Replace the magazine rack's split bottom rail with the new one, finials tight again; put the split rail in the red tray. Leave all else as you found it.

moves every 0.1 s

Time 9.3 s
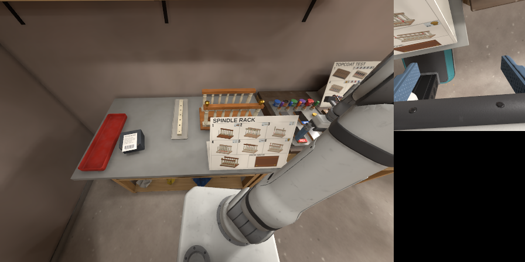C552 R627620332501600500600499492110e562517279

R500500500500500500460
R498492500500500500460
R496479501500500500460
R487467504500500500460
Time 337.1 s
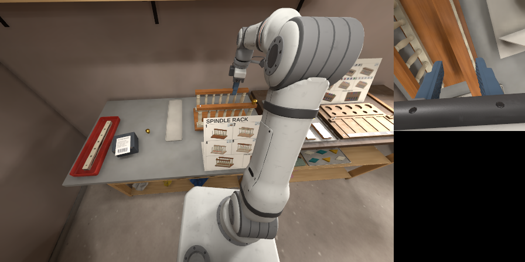C552 R547603396501600500487500401043e543523305

R454507495500460501500
R455508496500460501500
R454510496499461500500
R454511495499461500500
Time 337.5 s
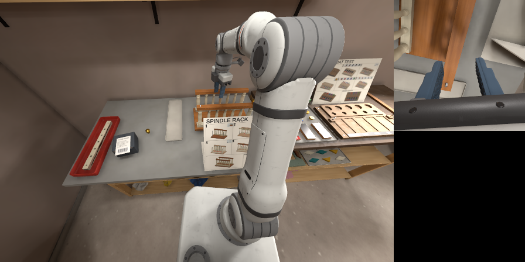C552 R527607394501600500546499411043e537523305

R455511496500460500500
R455512496500460501500
R455513495500461501500
R455514496500461500500
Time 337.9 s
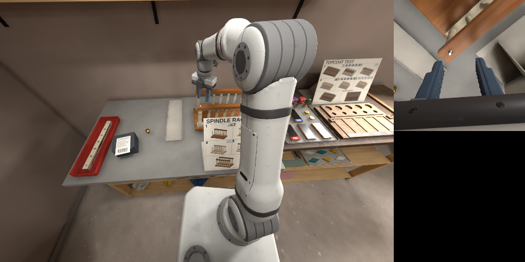C552 R507613392501600500588499453043e530525306

R456513496500460500500
R456514496500460501500
R456515496500461501500
R456515496500461500500
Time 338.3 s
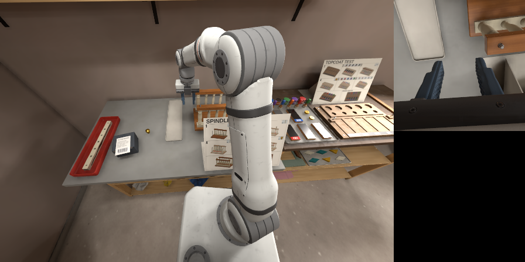C552 R487619391501600500599499511043e522528309

R456516496500460500500
R456517496500460501500
R456517497500461501500
R457517497500461500500
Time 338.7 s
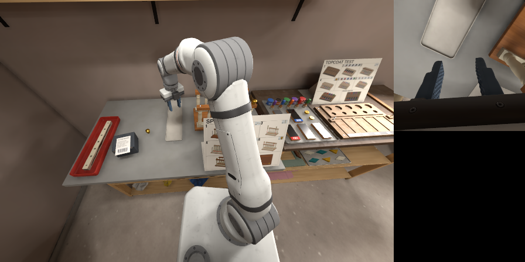C552 R470625389501600501580499560043e512533313

R457518496500460500500
R457519496500460501500
R458520497500460501500
R458521497500461501500
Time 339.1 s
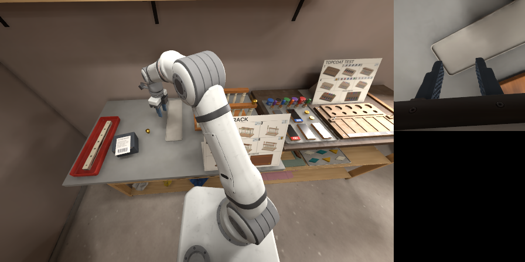C552 R449635388500600500525499597043e501540317

R458522497500461501500
R458524497501460500500
R458527497501461500500
R459532497500465501500
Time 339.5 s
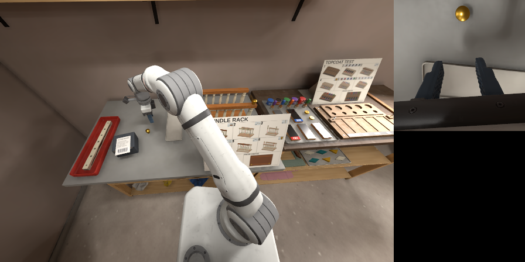C552 R431646386500600501467499594043e489551321

R460538497500471501500
R468539498500480501500
R481535499500489500500
R493523499
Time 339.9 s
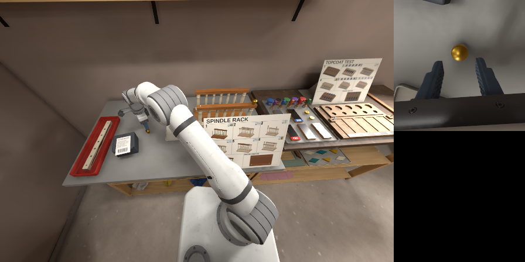C552 R420661386500600500444500583043e479565324

R499510500
R500501500
hold
hold
R500511500
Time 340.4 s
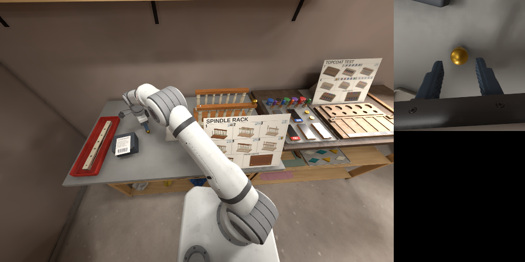C552 R419664386500600501444499583043e479566324

R500522500
R500527500
R500524500
R500516499
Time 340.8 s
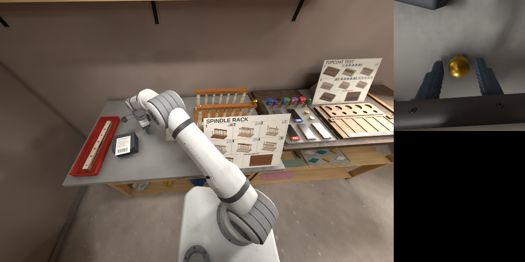C552 R419674386500600500444500583043e477571326

R500508500
hold
hold
R500500500500500500460
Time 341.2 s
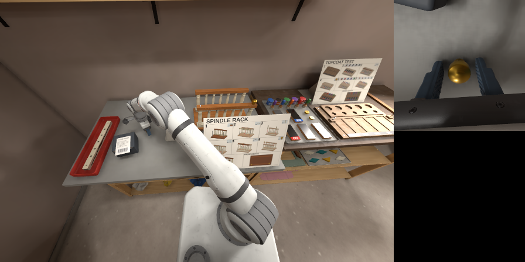C552 R419676386500600501444499583043e476572327

R500500500500500500460
R500500500500500500460
R500499500500500500465
hold
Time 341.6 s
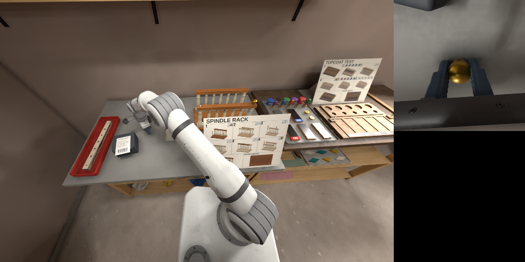C552 R419676386500600501444499583026e476573327

hold
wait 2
R500488500
R502474500
R511462500500498500500
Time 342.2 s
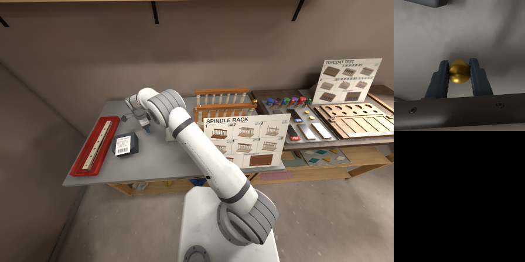C552 R420669386500600501443499582026e477570326

R523457501500494500500
R536456503500488500500
R546457504500482500500
R551460505500480500500
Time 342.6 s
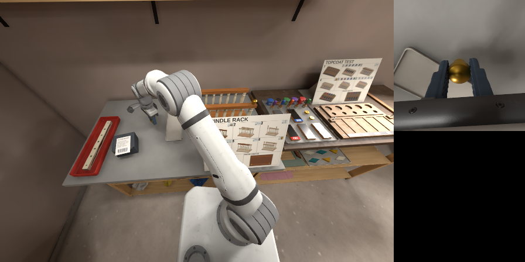C552 R436650387499600501428499569026e489553322

R553462505500479500500
R553464506500479499500
R554464506500479499500
R555465507500479499500
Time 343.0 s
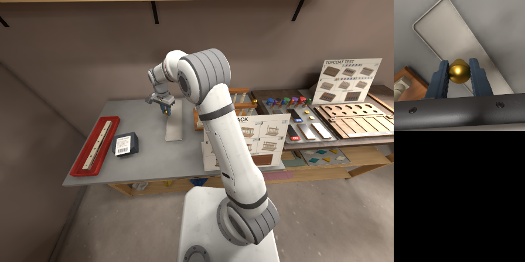C552 R460634390499600501410499543026e504539317

R555466507499479499500
R556468506499479500500
R557470506500479500500
R558473506500480499500
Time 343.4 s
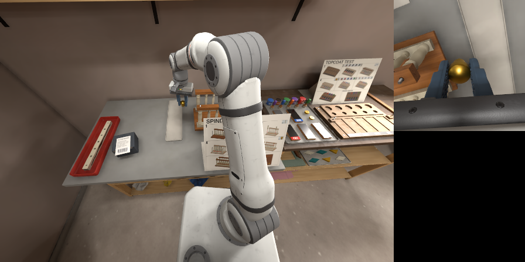C552 R485621393499600500401499513026e518530312

R557477506500482499500
R550486506500487500500
R541496504500492500500
R524507502
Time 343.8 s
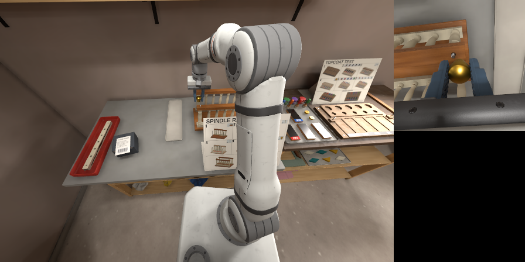C552 R505616395499600500400499495026e527527309

R509514501500499499500
R502511500
hold
hold
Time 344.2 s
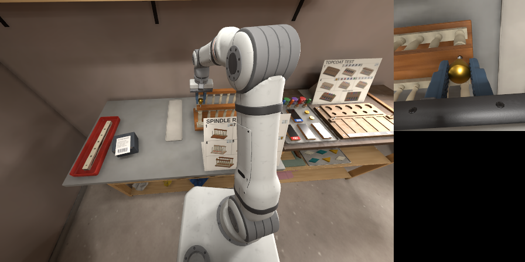C552 R506620395500600500400500495026e528527311

hold
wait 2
R499500500
R499503500
R499505500
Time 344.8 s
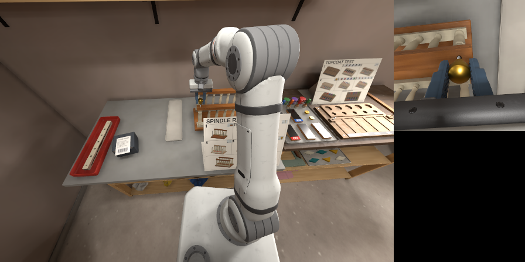C552 R506620395500600500400500495026e528527311

R500505500
R500505500
R500505500
R500505499
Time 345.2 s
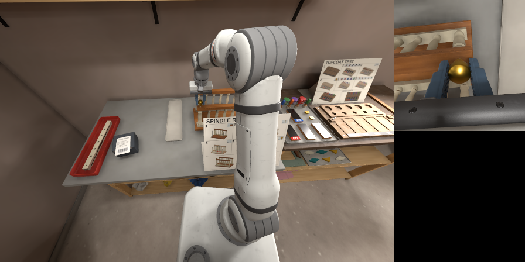C552 R506623395500600500400500495026e528528312

R500505499
R500504500
hold
hold
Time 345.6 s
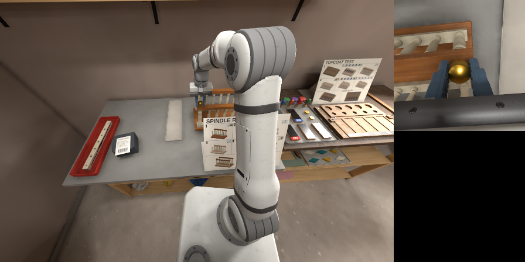C552 R506624395500600500400500495026e527528312

R500500500501524500500
R500500500501547500500
R500500500500555500500
R500500500500555500500
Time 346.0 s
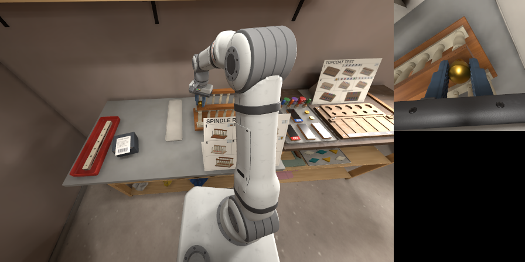C552 R506624395500600501413500548026e527528312

R500500500500555500500
R500500500500555500500
R500500500500556500500
R500501500500556500500
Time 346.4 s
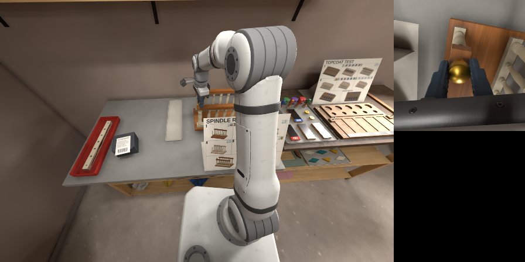C552 R506624395500600501477499597026e527528312

R500500500500556500500
R500500500500555500500
R500500499500555500500
R500500499500556500500
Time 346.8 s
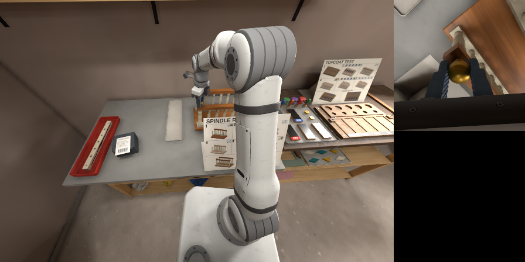C552 R506624395501600501557499582026e527528312

R500500499500556500500
R500501499500555500500
R500500499500555500500
R500500499500556500500
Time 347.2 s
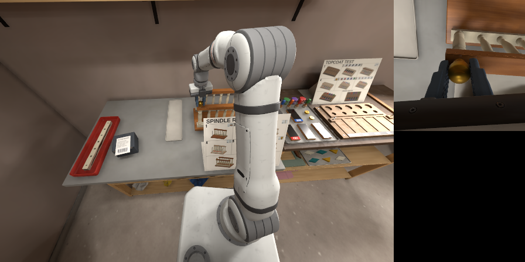C552 R506625395501600501599499513026e527528312

R499500499500556500500
R499500499500556500500
R499500499500555500500
R499500499500555500500
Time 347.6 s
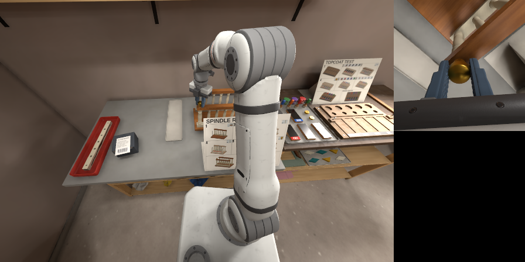C552 R506625395501600500576500435026e527528312

R499500499500556500500
R499500499500556500500
R499500500500555500500
R499500500500555500500
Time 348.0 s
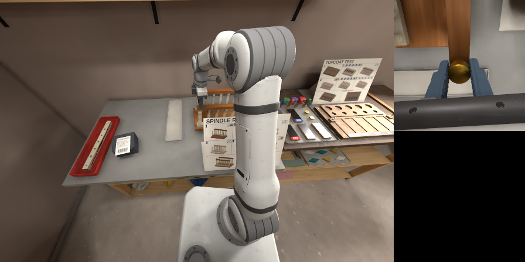C552 R506625395500600500513500401026e527528312

R499500500500556500500
R499500500500556500500
R499500500500556500500
R499500500500552500500
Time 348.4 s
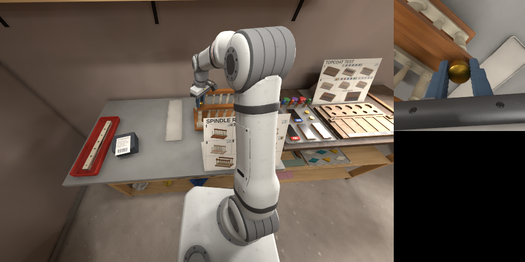C552 R506625395500600500427500431026e527528312

R499500500500532500500
R499500500500511500500
hold
hold
